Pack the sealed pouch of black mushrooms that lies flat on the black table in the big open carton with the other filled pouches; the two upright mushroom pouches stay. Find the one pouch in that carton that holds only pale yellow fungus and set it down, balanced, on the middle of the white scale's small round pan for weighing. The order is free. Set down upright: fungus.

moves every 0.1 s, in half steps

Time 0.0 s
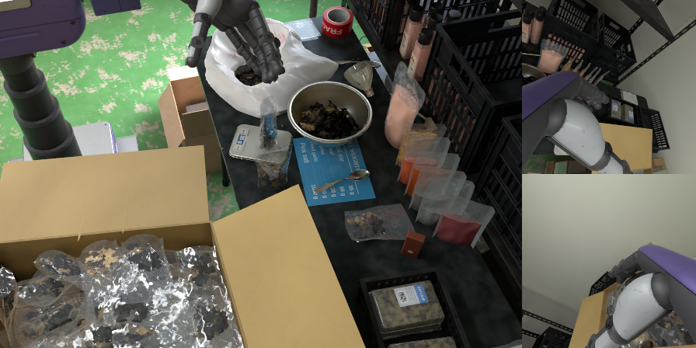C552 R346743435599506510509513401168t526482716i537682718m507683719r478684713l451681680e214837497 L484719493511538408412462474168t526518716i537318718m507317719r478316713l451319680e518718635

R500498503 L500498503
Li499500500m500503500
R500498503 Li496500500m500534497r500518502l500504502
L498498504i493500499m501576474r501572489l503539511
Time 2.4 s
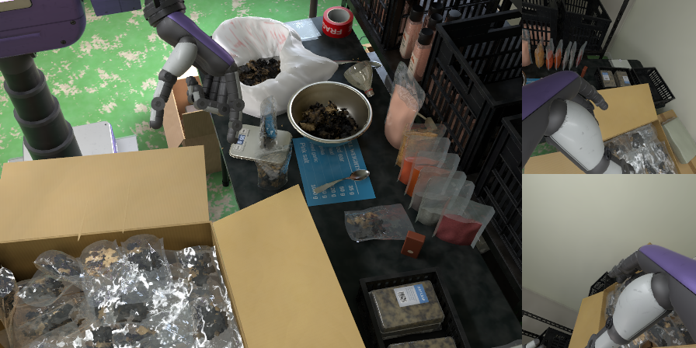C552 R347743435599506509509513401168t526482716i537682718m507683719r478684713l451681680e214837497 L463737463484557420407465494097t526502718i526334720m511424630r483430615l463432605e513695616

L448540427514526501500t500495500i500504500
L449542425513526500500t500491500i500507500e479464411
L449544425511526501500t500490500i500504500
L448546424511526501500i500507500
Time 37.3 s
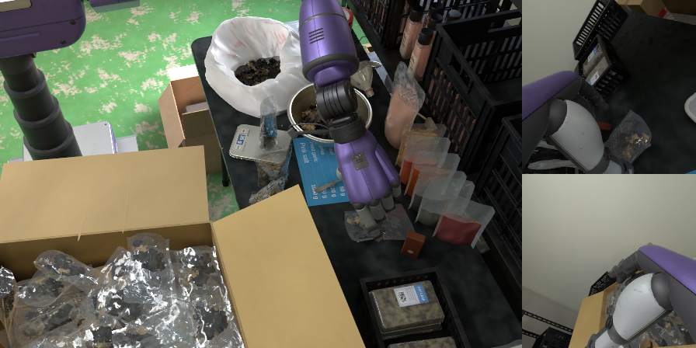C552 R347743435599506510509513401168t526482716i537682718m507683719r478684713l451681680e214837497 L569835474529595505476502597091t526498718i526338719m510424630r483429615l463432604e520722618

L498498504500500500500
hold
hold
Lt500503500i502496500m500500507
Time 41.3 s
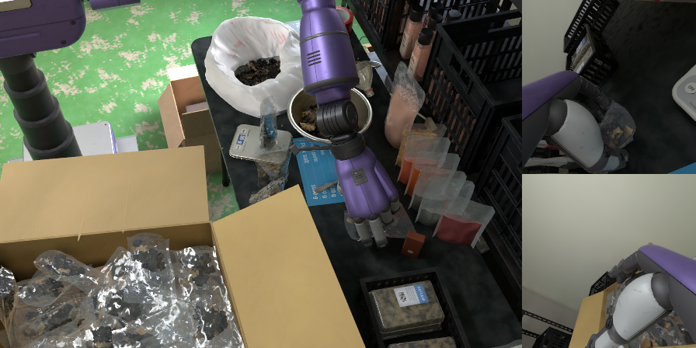C552 R347743435599506510509513401168t526482716i537682718m507683719r478684713l451681680e214837497 L572853475530595506476502597082t527474718i541366720m510366720r483430616l462432604e519717607

Lt500489498i500507499m500508498r500500495
Lt500490499i500506500m500507499r500500495l501499496
Li500505500r500499495l501499496
Lt500497500i500503500r500499495l501499496
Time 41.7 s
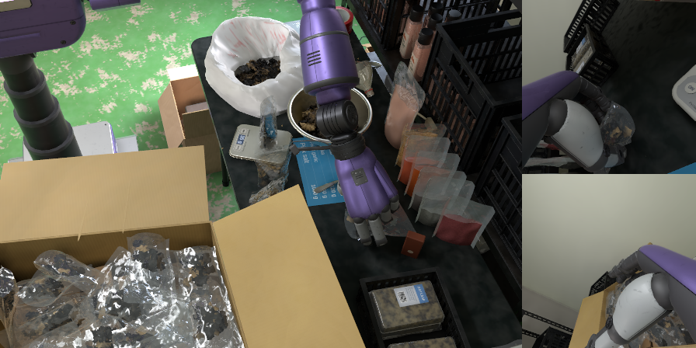C552 R347743435599506510509513401168t526482716i537682718m507683719r478684713l451681680e214837497 L572853475530595506476502597064t527464717i541374719m511374718r483430608l463430597e519717607

Lt500499500i500502500m500503500r499499495l501499496
Lr499499496l500499496
Lt499500500r499498498l500500499
Lr500499502l500501502
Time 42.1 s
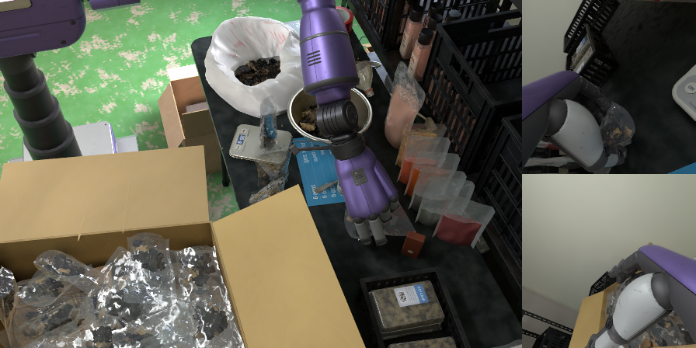C552 R347743435599506510509513401168t526482716i537682718m507683719r478684713l451681680e214837497 L572853475530595506476502597064t527465717i541375719m511376719r483429603l462429593e519717607

Lr500500504l501501504
L501496504t500499500r500500505l501501504
Lr500500504l501501504
Lr500501504l501501503
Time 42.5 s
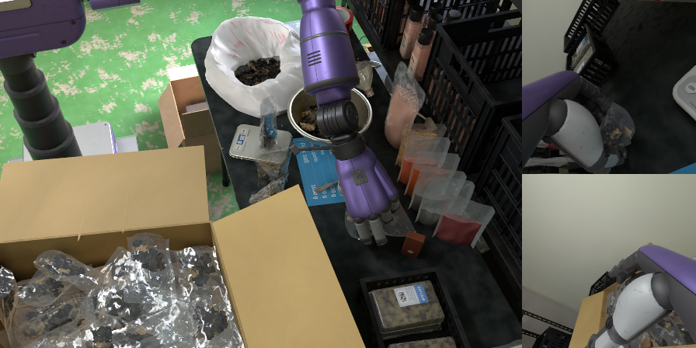C552 R347743435599506510509513401168t526482716i537682718m507683719r478684713l451681680e214837497 L572853475530595506476502597065t527467717i541376719m511376719r483428609l463431598e519717606

L499496506t500499500l501501503
Lr500500502
Lr500500502l500500502
Lt500499500m501501500
hold
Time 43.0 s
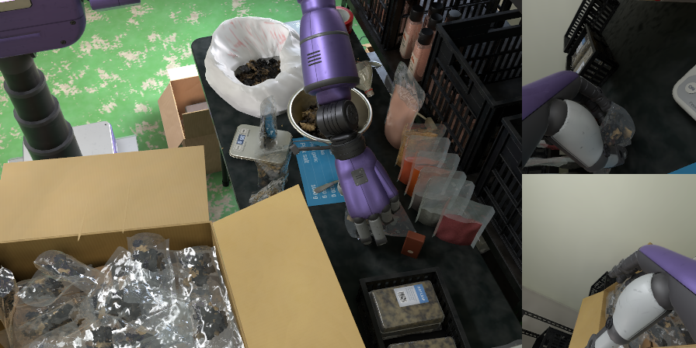C552 R347743435599506510509513401168t526482716i537682718m507683719r478684713l451681680e214837497 L572852475530595506476502597065t527467717i541376719m511376719r483429613l462431602e519717607

hold
L499484506t500499500r500500501
L499468506498500501500l501500501
L499444506
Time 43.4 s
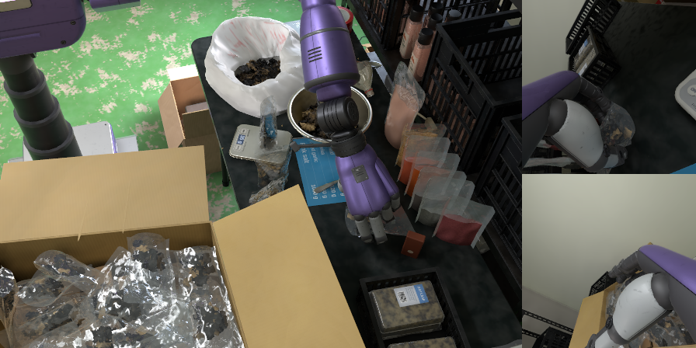C552 R347743435599506510509513401168t526482716i537682718m507683719r478684713l451681680e214837497 L572849475529595505476502597066t527468718i541376719m512375719r483429614l463431603e519716609

L499424506
L499412506e493464488
L499412506e493466485
L501430507
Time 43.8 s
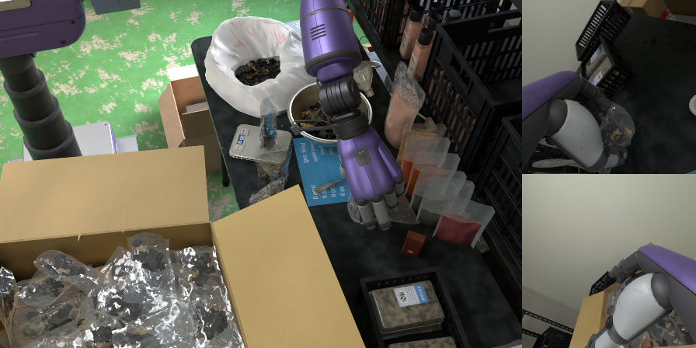C552 R347743435599506510509513401168t526482716i537682718m507683719r478684713l451681680e213837497 L571834474530595503477504597066t527468718i541376719m512376719r483429614l463431603e518714617

L501452507
L501474507
hold
L501494507
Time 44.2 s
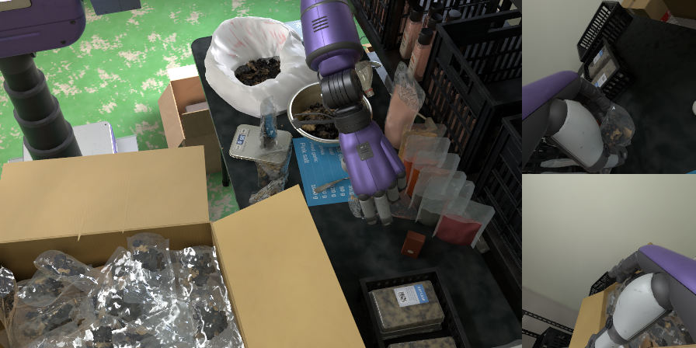C552 R347743435599506510509513401168t526482716i537682718m507683719r478684713l451681680e214837497 L571828475529596505476502597066t527468718i541376719m512376719r483429614l463431603e518712618

hold
hold
hold
hold
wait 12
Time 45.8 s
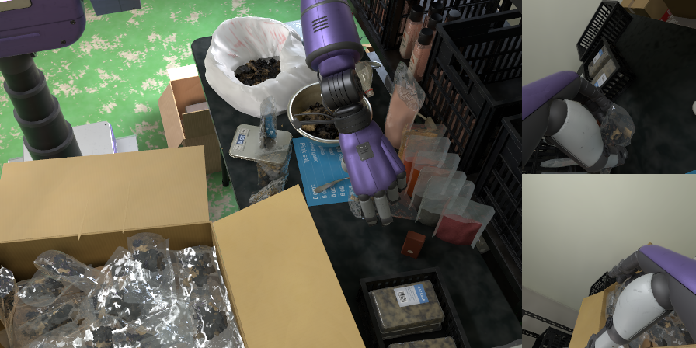C552 R347743435599506510509513401168t526482716i537682718m507683719r478684713l451681680e214837497 L571827475529596505476502597066t527468718i541376719m512376719r483429614l463431603e518712617

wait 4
L491482505500502497500
L481464502
L466440497499506496500
L455424493499508496500
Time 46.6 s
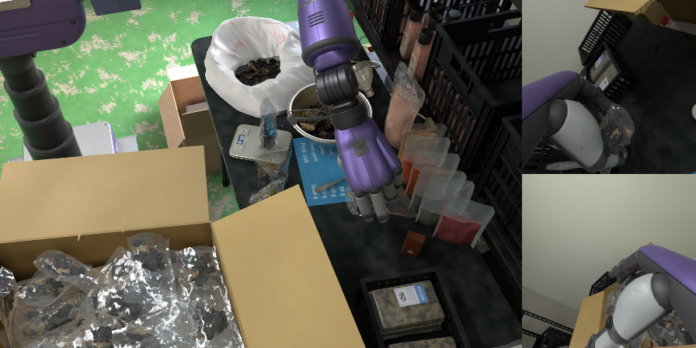C552 R347743435599506510509513401168t526482716i537682718m507683719r478684713l451681680e214837497 L568821473531595503479504598066t527468718i541376719m512376719r483429614l463431603e518711620

L447412492499510496500
L444404492502512496500e489454478
L441402491502512496500
L441404491503512497500
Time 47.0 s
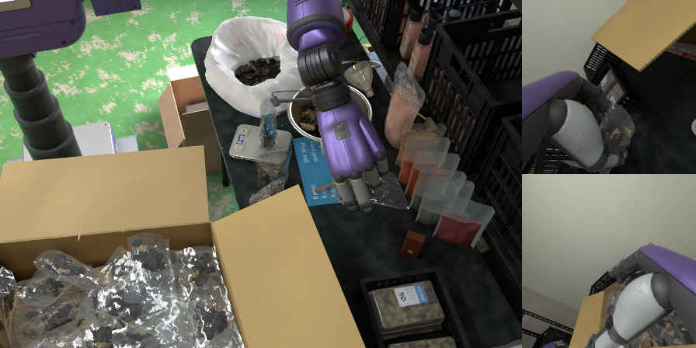C552 R347743435599506510509513401168t526482716i537682718m507683719r478684713l451681680e214837497 L556802469536593498487507599066t527468718i541376719m512376719r483429614l463431603e517710626

L440406490503512497500
L436406488502512496500
L429412486502512496500e483430460
L421420485500512497500
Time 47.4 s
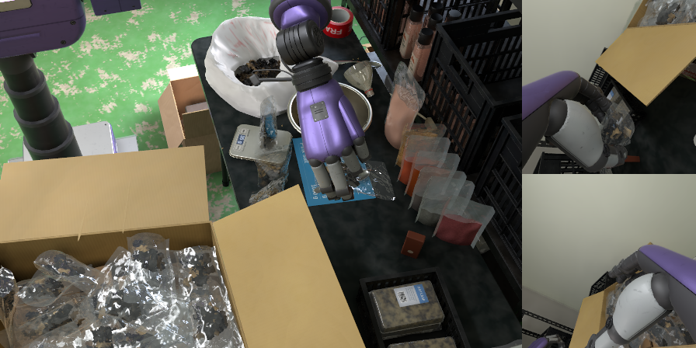C552 R347743435599506510509513401168t526482716i537682718m507683719r478684713l451681680e214837497 L544785465539592495495507600066t527468718i541376719m512376719r483429614l463431603e515701626

L414432483500512497500
L407442481499514496500
L400454476499514496500
L397466475499514496500e475434435
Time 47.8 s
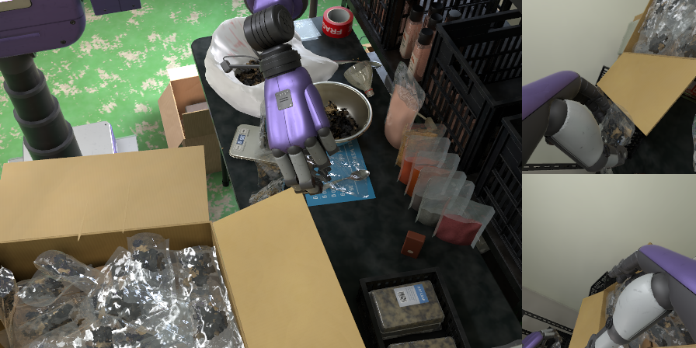C552 R347743435599506510509513401168t526482716i537682718m507683719r478684713l451681680e214837497 L523771459543590490506508600066t527468718i541376719m512376719r483429614l463431603e511690623

L394478475499514496500e476442432
L392488475497514497500e476448429
L389496475497514497500e476452427
L389498475496518498500
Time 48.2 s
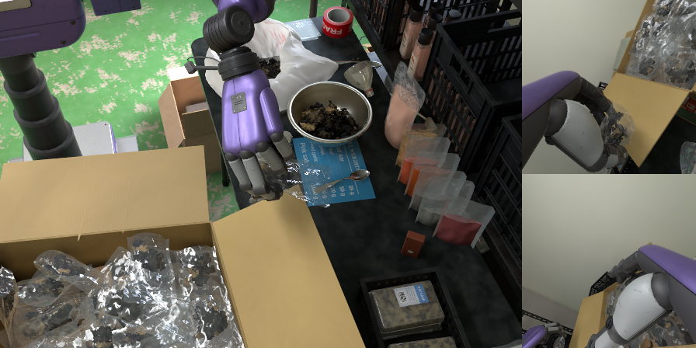C552 R347743435599506510509513401168t526482716i537682718m507683719r478684713l451681680e214837497 L501768452546588487515507599066t527468718i541376719m512376719r483429614l463431603e507680614

L389502475496520498500
L392502475495520497500
L392504475496522495500
L390508476497526497500e476480424
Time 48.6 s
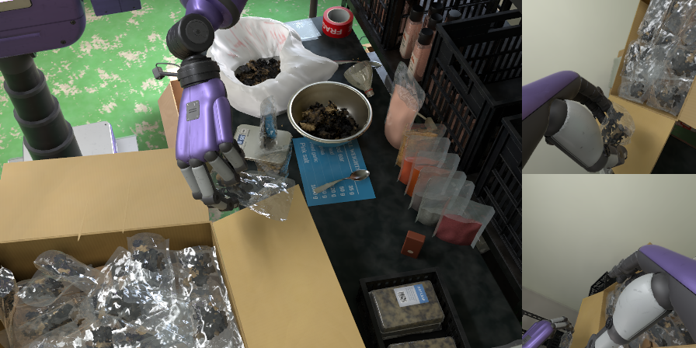C552 R347743435599506510509513401168t526482716i537682718m507683719r478684713l451681680e214837497 L478768446548585479528508596066t527468718i541376719m512376719r483429614l463431603e501671603

L392510475496526498500e482490424
L394512475495528497500e482494424
L394514475495530497500e479496424
L393520476495530497500e479502421
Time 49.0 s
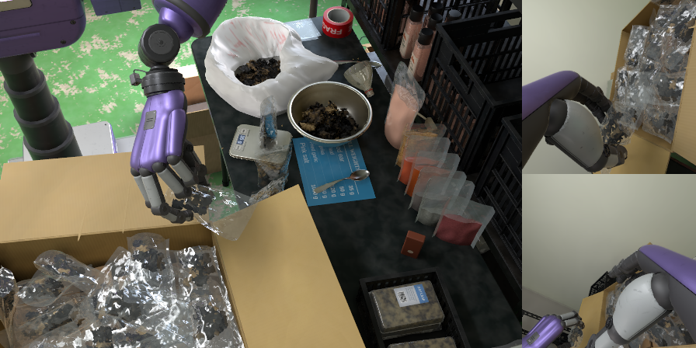C552 R347743435599506510509513401168t526482716i537682718m507683719r478684713l451681680e214837497 L458771440548583471544506590066t527468718i541376719m512376719r483429614l463431603e496667591

L396524474495532497500e483508419
L397530475495532497500e484516417
L401540477496532498500e487528415
L405550479496532498500e493540415
